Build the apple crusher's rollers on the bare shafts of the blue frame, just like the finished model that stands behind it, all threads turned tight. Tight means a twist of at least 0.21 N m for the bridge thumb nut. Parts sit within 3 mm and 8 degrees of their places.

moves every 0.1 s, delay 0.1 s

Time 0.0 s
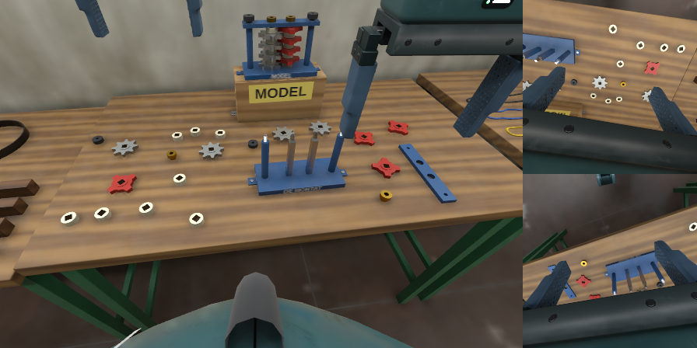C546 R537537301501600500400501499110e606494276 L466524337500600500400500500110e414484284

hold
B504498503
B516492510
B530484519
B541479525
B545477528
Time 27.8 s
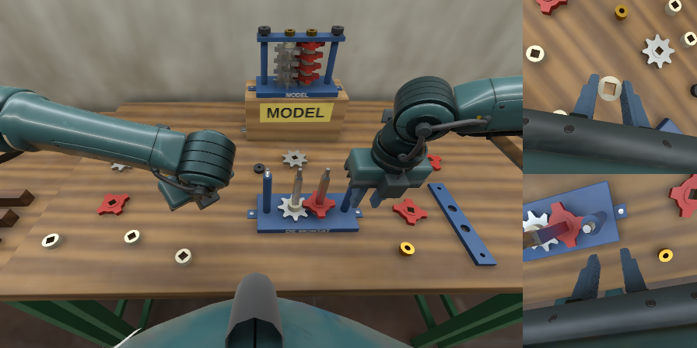C546 R554591321499599514600500501027e620519276 L471591329469582548584499555029e416528307

R557496516507500499500 L555467490500519500500e539469506
R553502521506500500500 L558470494500519500500e543468503
R545506522504500500500e513518477 L561476498500519500500
R535507520503501499500 L563481503500518499500
R524507516502501499500 L562488509500516499500
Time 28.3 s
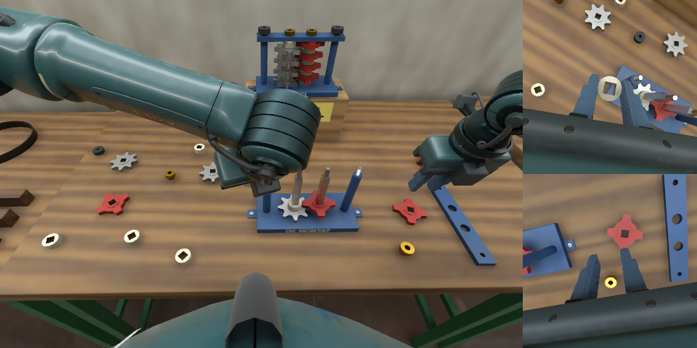C546 R582591331499597524600501501027e629527260 L502575325487582556597500523029e438515309

R515505512 L560495515500515499500
R508503507 L553502518500512499500
L542507519501508499500
L528509516501505499500e521513500
L516509511e511513501
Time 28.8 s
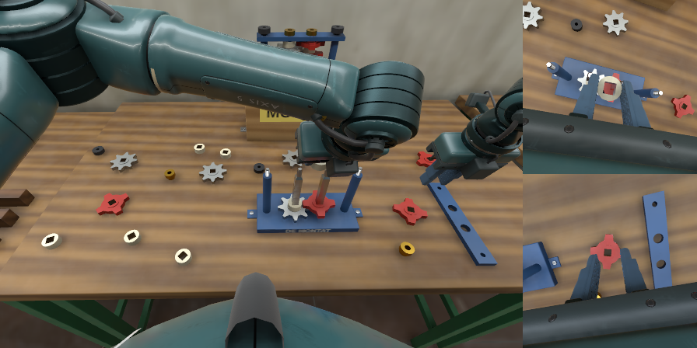C546 R588593335500597526600500500027e629528260 L528574331499582557600500503029e455518309

L507507506
L502504503
L500501501
hold
hold
L499506500500501500500
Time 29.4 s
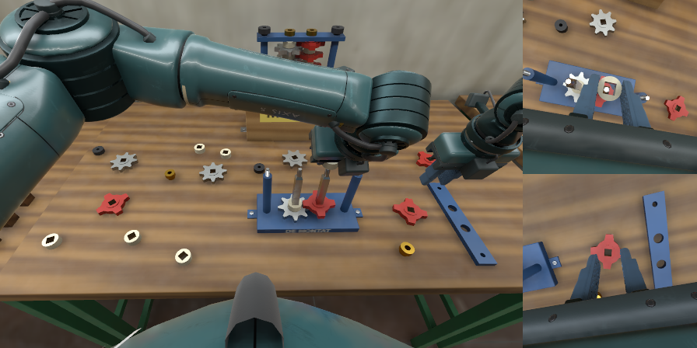C546 R587593335500597526600500500027e629528260 L533577334501582557600499500029e458522309

L499512499
L499515500
L500514500
L500514500
L500517500
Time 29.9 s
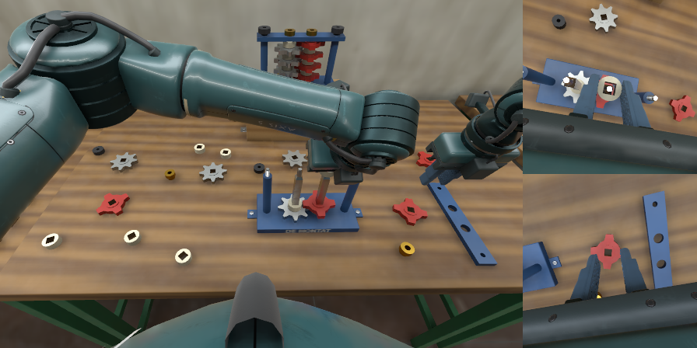C546 R587593335500597526600500500027e629528260 L533582334501582557600499500029e458524309

L500525500
L500533500
L500537500
L500535500
L500527500
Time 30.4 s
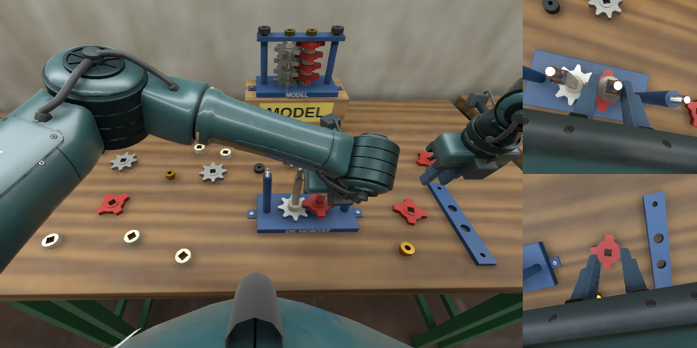C546 R587593335500597526600500500027e629528260 L533597334501582557600499500029e460532310

L500518500
L500508499
L500502499
hold
L500501500
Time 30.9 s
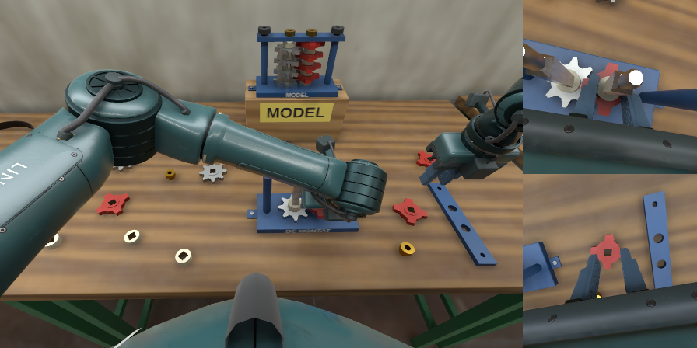C546 R587593335500597526600500500027e629528260 L533605334501582557600499500029e461537310

L500501500500500501510
L500501500500500501509
hold
hold
L500500499
R498501502 L500498495
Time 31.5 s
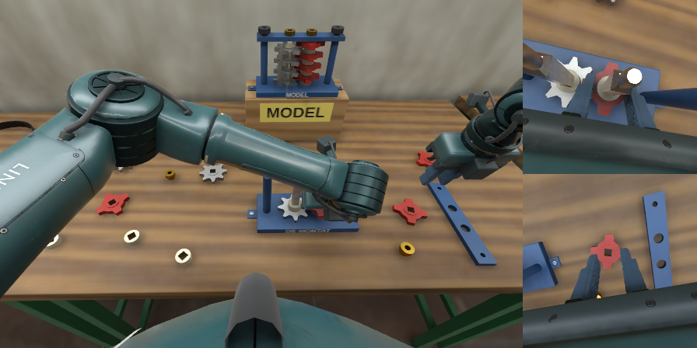C546 R587593335500597526600500500027e629528260 L533605334500582557600500500038e461537310

R495501504 L499496489
R489502506 L497493479500502500500
R484503509500499500500 L492490471500503499500
R479504513500498500500 L481489469500505500500
R474506516500497500540 L469491471500508500509e472484504
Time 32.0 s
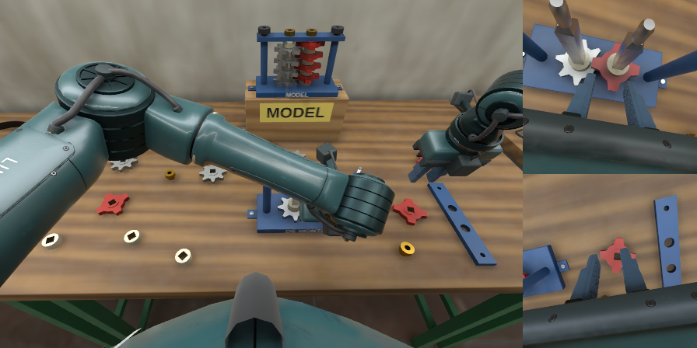C546 R582594339500597526600500501027e627527265 L530602324503582558600499496038e459535310

R468507519501495500540e482492531 L456494476500512500500e456484503
R464507521501493500539 L445496482499514500500e441486501
R462507523500491500500 L439498488499517501500e428487495
R461509523500490500500 L438500493500519501500e420487486
R461508523500490501500 L438502496500519501500e415487475
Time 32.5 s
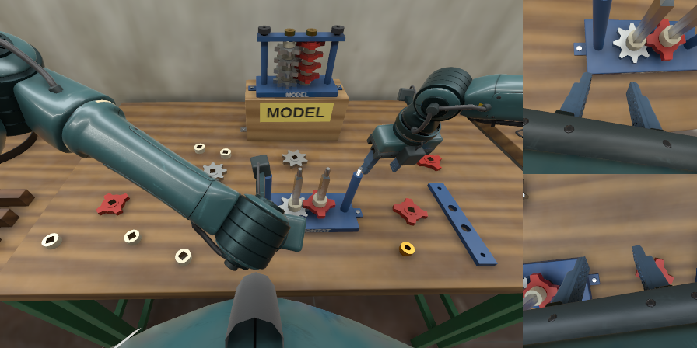C546 R564598350497597525599499514062e617523282 L503599314518582555596499470047e433527311

R460508523500490501500 L438503497499520500500e412490459
R461509523501490500500 L438504499499520500500e413490445
R462509522501490500500 L439505501500519500500e423491434
R466508519500491500500 L445505502500517501500
R471508517500493500500 L451505502500514501500
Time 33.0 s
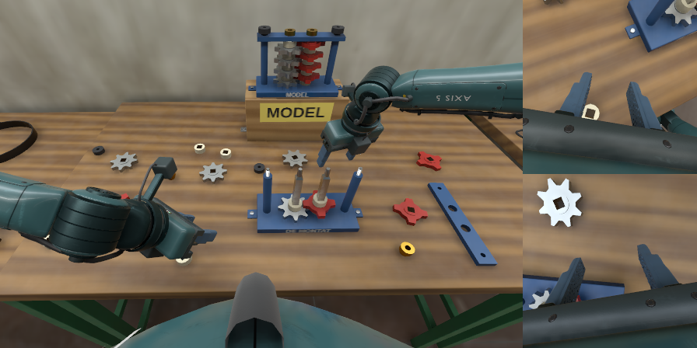C546 R544603362492597524595500532070e600525298 L470601314536582545579500438047e387522287

R474507516501495501500 L455504504499512500500e467503444
R478506513501496501500 L458505504499511500500e472515447
R481506511500496500500 L460506505500510500500e478525451
R482506511500497500500 L461508505500509500500e484525457
R484507510 L463509506500507500500e490523466
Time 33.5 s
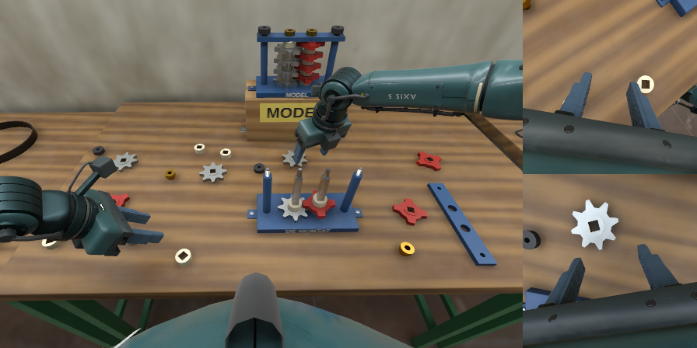C546 R531607370490597523591500540070e587530306 L446604317545581537565499424047e368527257

R487506508501499500500 L470509506500505501500e494516478
R492506505 L480509504500503501500e498509490
R496504503 L490507503e498504497
R499502501
L499501500
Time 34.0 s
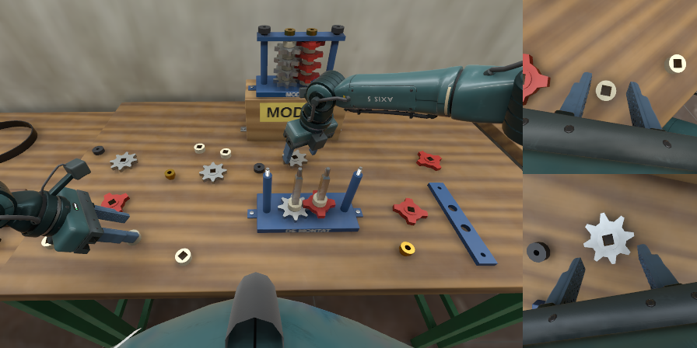C546 R526609373490597524591499542070e580533309 L435608319547581534560500420047e365535246

hold
hold
R501502500
R501504500
R501508500
R500511501
